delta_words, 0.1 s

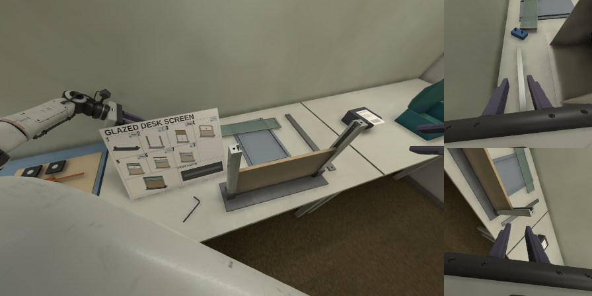R 420 223 209, -2 76 65, 33 -61 72, 34. L -347 473 528, 64 71 30, 42 0 -91, 44. Base. Head 22 50. Camera 583, 0 77 64, 100 0 0

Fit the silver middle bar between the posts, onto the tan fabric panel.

R right 0 tipaway 0 L left 33 down 30 near 17 cw 2 B500500500
